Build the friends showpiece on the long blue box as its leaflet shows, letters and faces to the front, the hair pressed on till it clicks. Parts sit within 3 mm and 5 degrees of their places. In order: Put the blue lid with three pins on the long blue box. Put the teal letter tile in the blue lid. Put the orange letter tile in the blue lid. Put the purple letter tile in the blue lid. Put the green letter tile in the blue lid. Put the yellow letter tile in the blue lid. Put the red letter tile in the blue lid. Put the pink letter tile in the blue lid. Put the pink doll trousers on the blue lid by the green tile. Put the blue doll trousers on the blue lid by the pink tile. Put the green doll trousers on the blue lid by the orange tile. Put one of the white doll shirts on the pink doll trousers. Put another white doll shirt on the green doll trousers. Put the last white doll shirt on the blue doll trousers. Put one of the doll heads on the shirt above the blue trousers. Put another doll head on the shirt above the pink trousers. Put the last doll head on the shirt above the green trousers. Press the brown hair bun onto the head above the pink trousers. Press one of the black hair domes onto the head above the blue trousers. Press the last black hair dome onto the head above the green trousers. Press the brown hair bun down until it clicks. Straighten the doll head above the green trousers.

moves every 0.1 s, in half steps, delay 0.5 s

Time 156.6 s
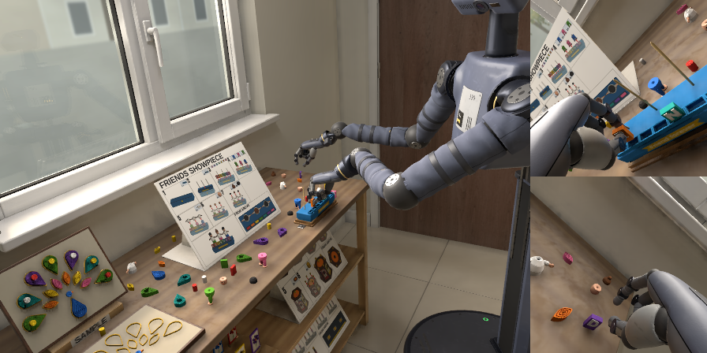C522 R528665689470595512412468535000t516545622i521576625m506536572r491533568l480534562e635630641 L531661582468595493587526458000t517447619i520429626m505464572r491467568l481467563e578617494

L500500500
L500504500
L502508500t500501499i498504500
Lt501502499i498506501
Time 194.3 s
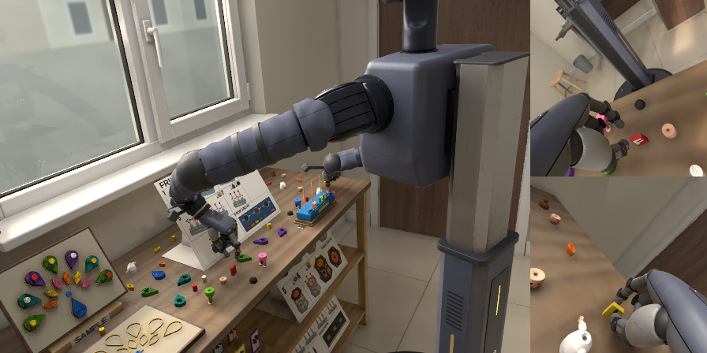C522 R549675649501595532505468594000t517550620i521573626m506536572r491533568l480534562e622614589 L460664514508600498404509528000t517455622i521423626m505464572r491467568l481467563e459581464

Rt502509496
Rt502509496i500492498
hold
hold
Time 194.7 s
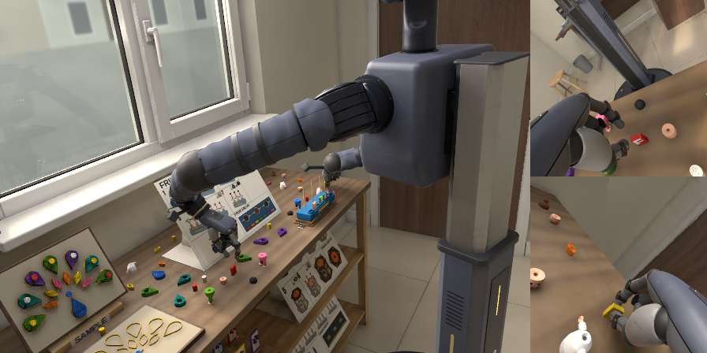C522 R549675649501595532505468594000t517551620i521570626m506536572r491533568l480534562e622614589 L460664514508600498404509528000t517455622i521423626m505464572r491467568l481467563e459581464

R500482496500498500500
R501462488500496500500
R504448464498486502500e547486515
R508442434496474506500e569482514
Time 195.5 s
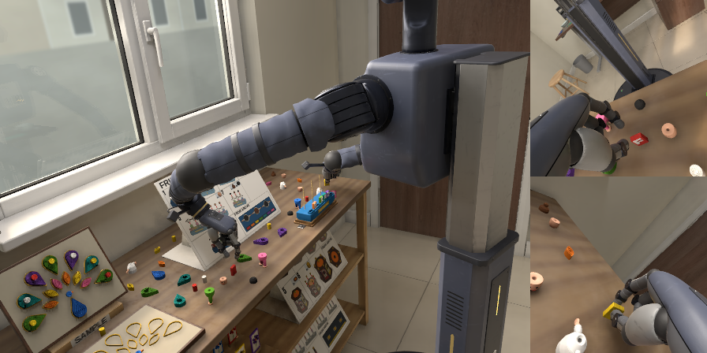C522 R549671648501595533504467594000t518553619i522570625m506536572r491533568l480534562e624613590 L460664514508600498404509528000t517455622i521423626m505464572r491467568l481467563e459581464

R490466383486450501500
R482472385486452501500
R466484388486454499500
R449496401486456499500e472504506
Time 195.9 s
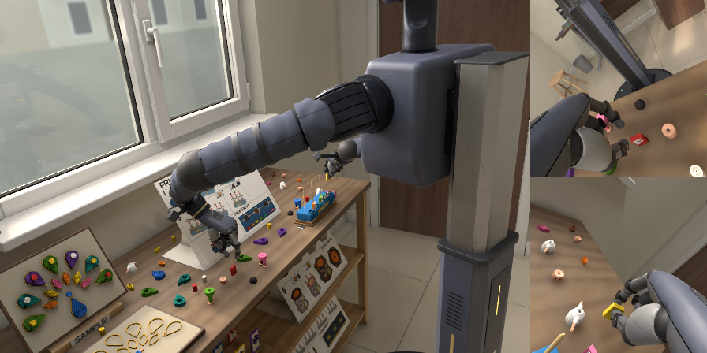C522 R550659630490596528482471594000t518553619i522570625m506536572r491533568l480534562e640609593 L460664514508600498404509528000t517455622i521423626m505464572r491467568l481467563e459581464

R438518430486464497500
R440536461488474495500
R461546482494486498500
R486544495
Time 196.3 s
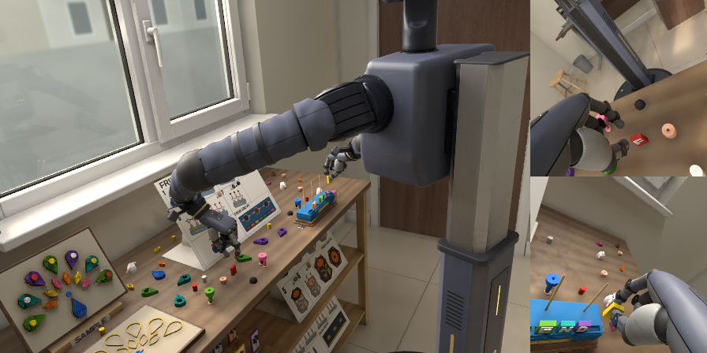C522 R549651605482597514451478584000t518553619i522570625m506536572r491533568l480534562e649605593 L460664514508600498404509528000t517455622i521423626m505464572r491467568l481467563e459581464

R500528500 L502498500
R502510500
hold
hold
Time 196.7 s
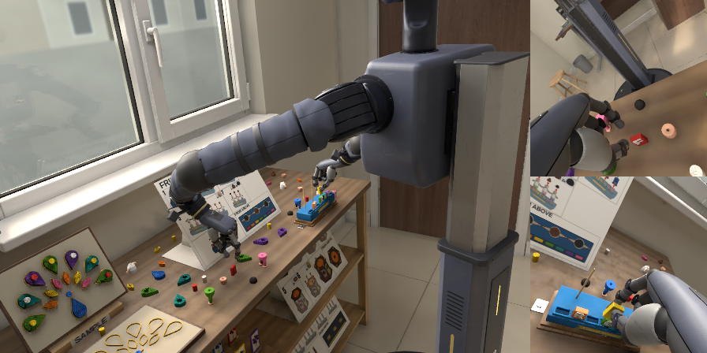C522 R537654589482598500430487570000t518553619i522570625m506536572r491533568l480534562e641607594 L460664514508600498404509528000t517455622i521423626m505464572r491467568l481467563e459581464

R502502500496500502500
R502506502492498502500
R502506502
R500504500
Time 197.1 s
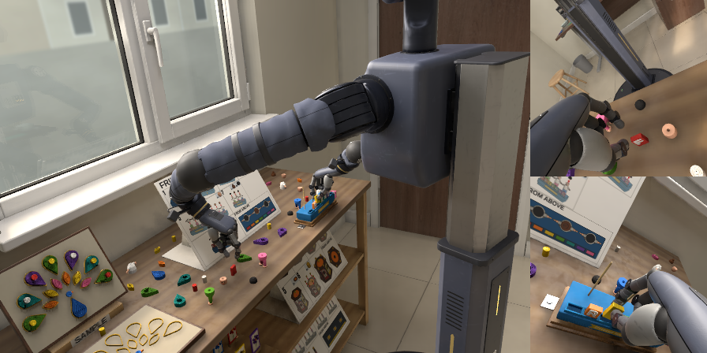C522 R535660588482598500428487569000t518553619i522570625m506536572r491533568l480534562e640610592 L460664514508600498404508528000t517455622i521423626m505464572r491467568l481467563e459581464

R500504502
R500504504502500502500
R502506498514502505500
R504510492526504509500
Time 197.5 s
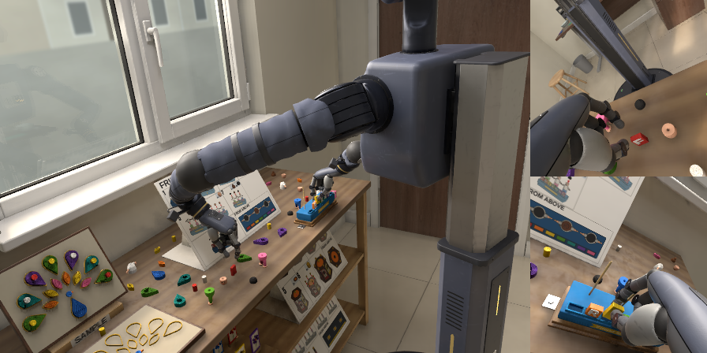C522 R535661588482598497428489569000t518553619i522570625m506536572r491533568l480534562e641609592 L460664514508600498404509528000t517455622i521423626m505464572r491467568l481467563e459581464

R505514486531502512500e508528470
R505514488531502512500e508524472
R502510492520500507500
R500504498508500502500
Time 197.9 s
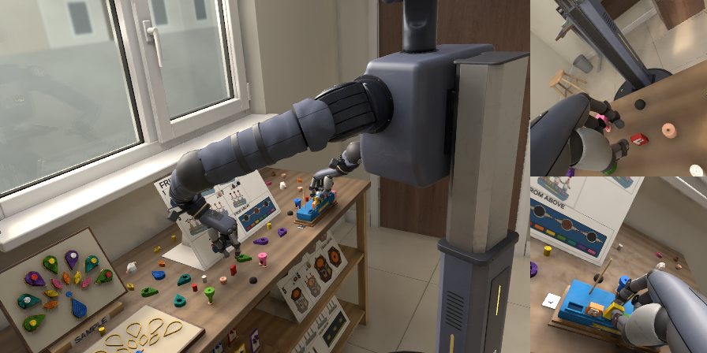C522 R535662588481598496428489568000t518553619i522570625m506536572r491533568l480534562e641609592 L460664514508600498404509528000t517455622i521423626m505464572r491467568l481467563e459581464

hold
hold
R500500500t498491504i500507500
Rt497484506i500509500
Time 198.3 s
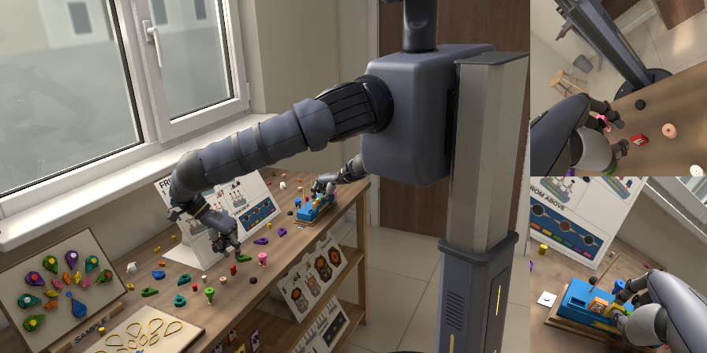C522 R536664587474595517431469565000t518553619i522570625m506536572r491533568l480534562e643615587 L460664514508600498404509528000t517455622i521423626m505464572r491467568l481467563e459581464

Rt496478507
Rt498491503i500506500
Rt501503499i499500500
Rt502510497
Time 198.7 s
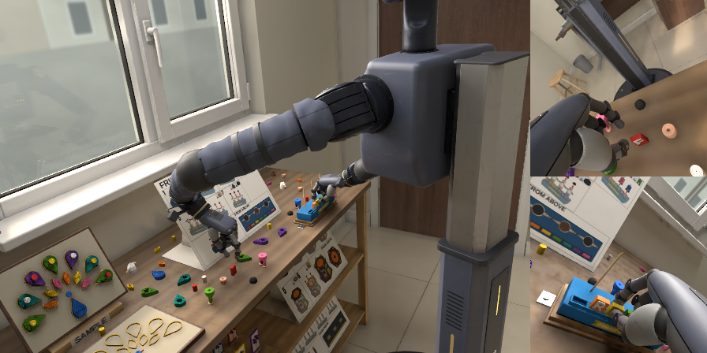C522 R536665587473594520431466564000t518553619i522570625m506536572r491533568l480534562e643615586 L460664514508600498404509528000t517455622i521423626m505464572r491467568l481467563e459581464

Ri500497500
Rt501505498
Rt500502499i500499500
hold
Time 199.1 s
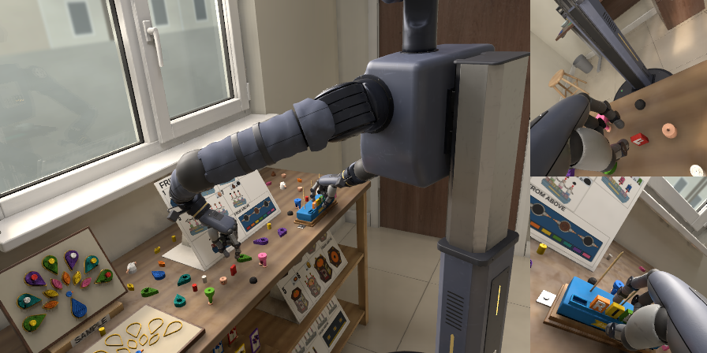C522 R536665587473594520431466564008t514534626i522579625m506536572r491533568l480534562e643615586 L460664514508600498404509528000t517455622i521423626m505464572r491467568l481467563e459581464

hold
R502480498 L498520494
R506458496 L497542490500502500500
R514452493 L498548492
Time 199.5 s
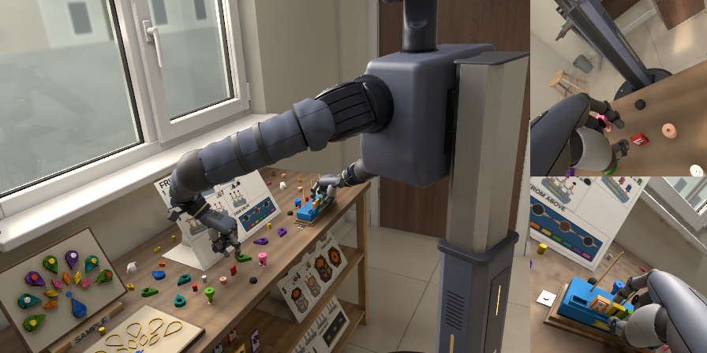C522 R536665587473594520431466564000t516545622i521576625m506536572r491533568l480534562e643615586 L460664514508600498404509528000t517455622i521423626m505464572r491467568l481467563e459581464

R519458487 L500540496
R515476491 L500524500
L500508500
R500500500
hold
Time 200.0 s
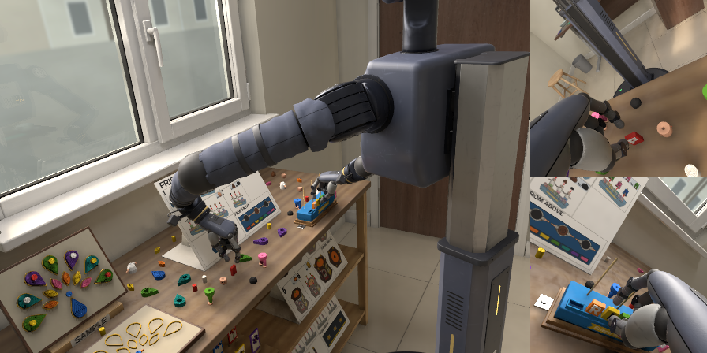C522 R536660587473594520431466564000t516545622i521576625m506536572r491533568l480534562e644614587 L459668513508600498405509528000t517455622i521423626m505464572r491467568l481467563e460583465

Lt501492497i500507500
Li500508500
hold
hold
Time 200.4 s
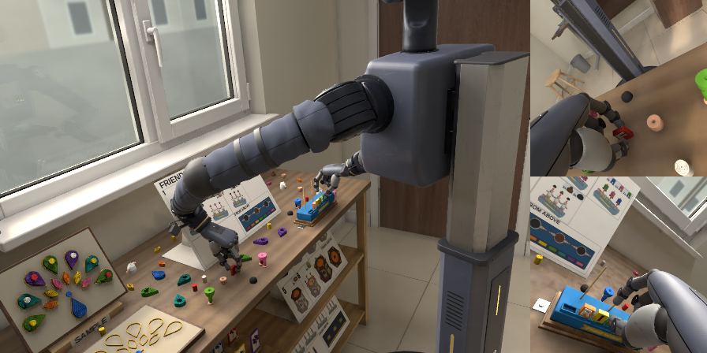C522 R539655585473594520431466564000t516545622i521576625m506536572r491533568l480534562e646613587 L459674513508600498405509529000t517455622i521423626m505464572r491467568l481467563e462586467

Lt501496497i500504499
Lt501494496i499505499
Lt501493495i499507498
Lt501493496i499508499
Lt501493496i499509498
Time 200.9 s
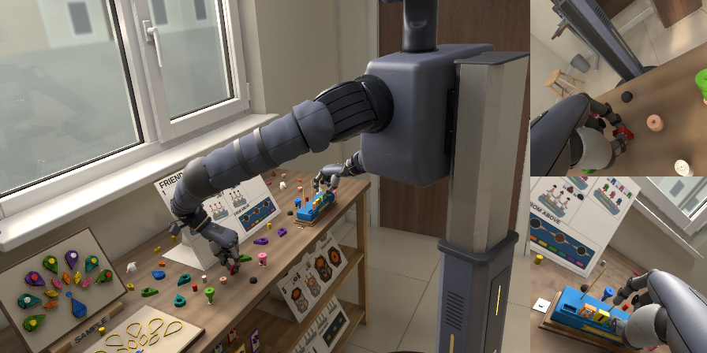C522 R539655585473594520431466564000t516545622i521576625m506536572r491533568l480534562e646613587 L459674513508600498405509529000t517449620i521430626m505464572r491467568l481467563e461586467

Lt502493497i500510498
hold
hold
R513480519496498494500 L502484500500498500500
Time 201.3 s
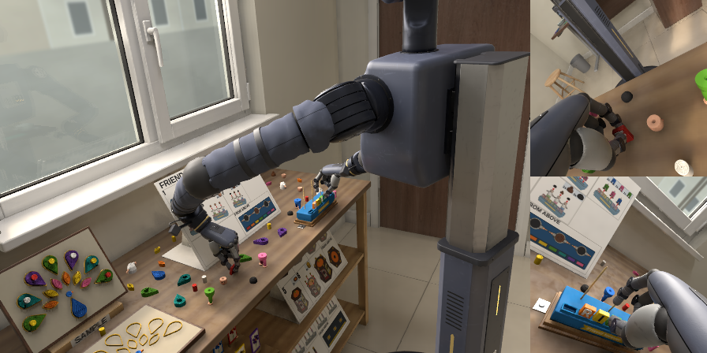C522 R539655585473594520431466564000t516545622i521576625m506536572r491533568l480534562e646613587 L459674513508600498405509529000t518448619i521430626m505464572r491467568l481467563e461586467

R526460541491496487500e520448541 L508466504500494502500
R536438566487494483500e529420558 L525456517502478504500
R544426579483492477500 L546458531504460508500
R549420583483490475500 L568462542501446512500e493474450
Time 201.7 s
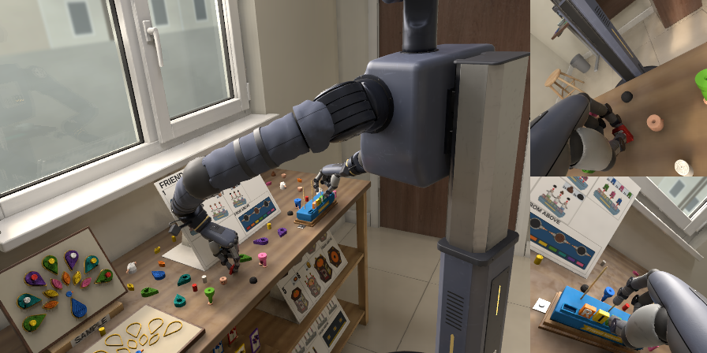C522 R539655585473594520431466564000t516545622i521576625m506536572r491533568l480534562e646613587 L459674513508600498405509529000t518447618i521431626m505464572r491467568l481467563e461586467

R548422579483490475500 L583468553499438512500e494476464
R538436564485494479500 L593474561498436506500e497486480
R526454545489496485500 L596480567496434502500e498494498
R515476525 L592484569496434498500
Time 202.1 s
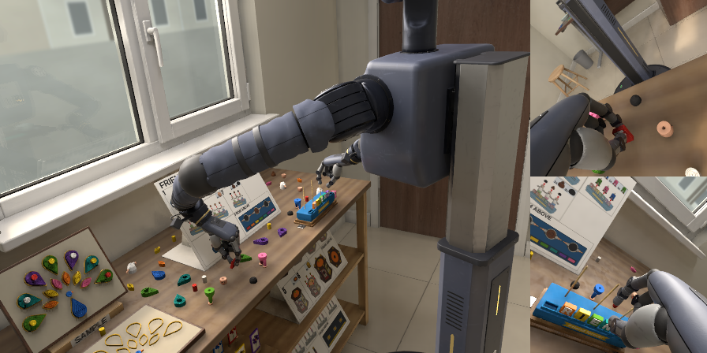C522 R544647593480597514427475564000t516545622i521576625m506536572r491533568l480534562e649603595 L462668514507600499403507522000t518447619i521431626m505464572r491467568l481467563e460583462

R506492508498498498500 L586486569498434492500
L578488566501432490500
L573488562505434488500
L561486553507442488500
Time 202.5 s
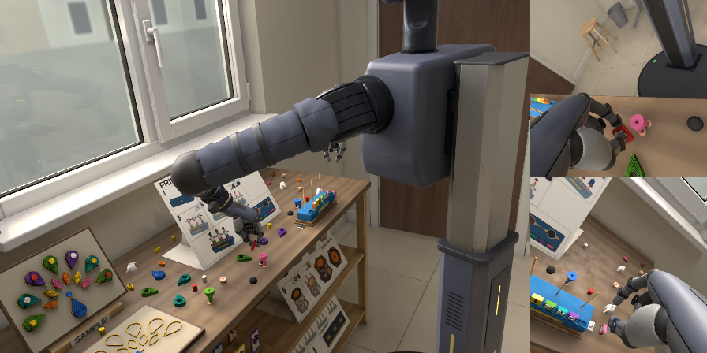C522 R554632609496600502421496561000t516545622i521576625m506536572r491533568l480534562e656585603 L478661525499600499402499479000t518447619i521431626m505464572r491467568l481467563e459578455

L550488545507448490500
L544488540509452490500
L542488536509452490500
L540488536508450492500
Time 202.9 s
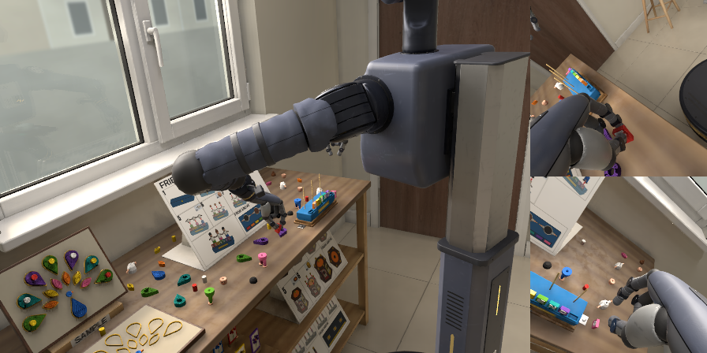C522 R556629612500600500420500560000t516545622i521576625m506536572r491533568l480534562e657582604 L496658540504600496424501436000t518447619i521431626m505464572r491467568l481467563e459579457

L538486538510446495500
L538486542512440495500
L536488542512434495500
L534490540510432497500
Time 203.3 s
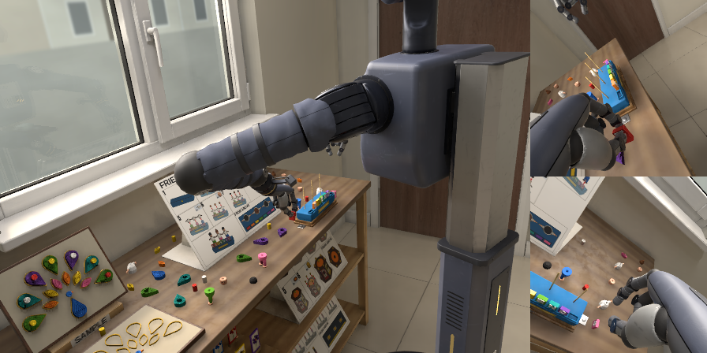C522 R556629612500600500420500560000t516545622i521576625m506536572r491533568l480534562e657582604 L507655551511599504455509411000t518447619i521431626m505464572r491467568l481467563e459581460

L532490538510432499500
L528494536508434498500
L526500532506434496500
L524504529502434496500e599564560
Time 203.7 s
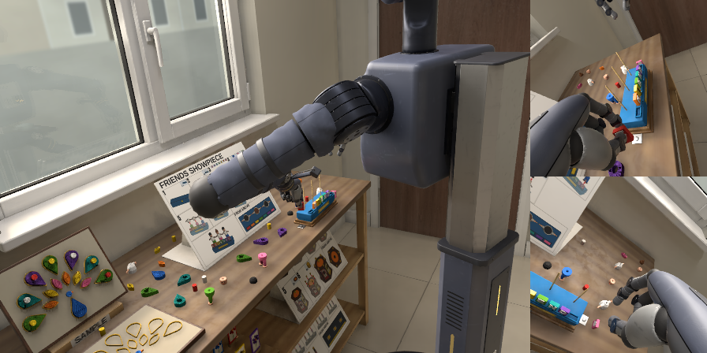C522 R556629612500600500420500560000t516545622i521576625m506536572r491533568l480534562e657582604 L516652559513598516492517402000t518447619i521431626m505464572r491467568l481467563e467597459

L521510525500434494500e597550561
L517514523500436492500e595540559
L515524517498444492500e586530547
L511532513498454494500e568518534
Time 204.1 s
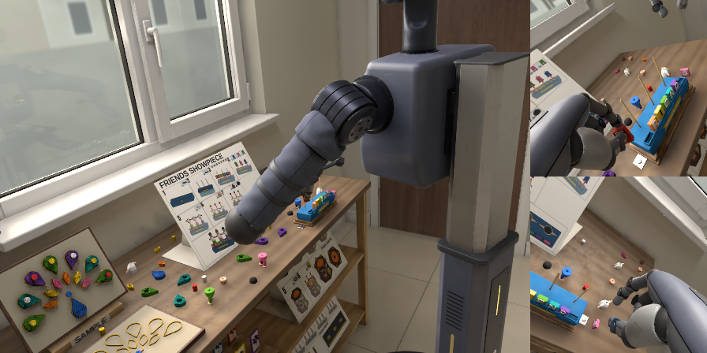C522 R556629612500600500420500560000t516545622i521576625m506536572r491533568l480534562e657582604 L522650568505596528540523411000t518447619i521431626m505464572r491467568l481467563e483618466

L506540508500472496500
L502544502500488498500
L500532498
hold
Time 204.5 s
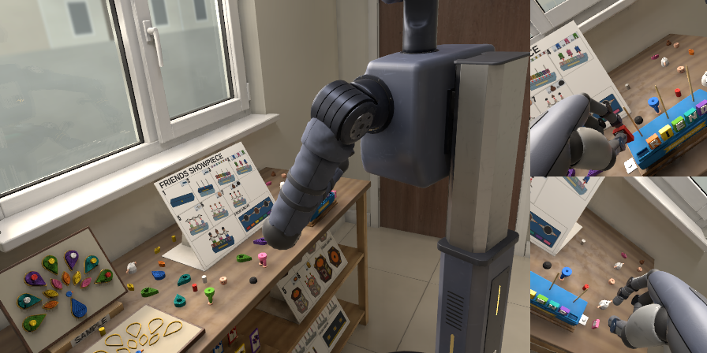C522 R556629612500600500420500560000t516545622i521576625m506536572r491533568l480534562e657582604 L526651574496595530577522441000t518447619i521431626m505464572r491467568l481467563e503629478

R500500500 L500504500
hold
L500500500
L500502498498496500500
